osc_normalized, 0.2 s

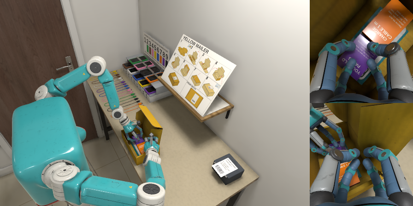R 479 -89 977, 40 83 -39, 51 -55 -66, 12, tips 0 -13 123, 14 0 124, 0 13 123, -13 0 123. L 441 26 901, 36 -42 -83, -14 -91 39, 31, tips 0 22 124, 22 0 124, 0 -22 123, -23 0 123. Base. Camera 152 -762 1900, 35 67 -65, 89 -46 0

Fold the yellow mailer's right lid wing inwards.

[0.008, -0.053, -0.015, -0.031, -0.012, 0.074, 0.80, 0.000, 0.000, 0.000, 0.000, 0.000, 0.000, 0.000, 0.000, 0.000, 0.000, 0.000, 0.000, 0.000, 0.000, 0.000, 0.000, 0.000, 0.000, 0.15, 0.000, 0.000, 0.000, 0.000, 0.000, 0.000, 0.000, 0.000, 0.000, 0.002, 0.000, 0.006, 0.000, 0.000, 0.000]
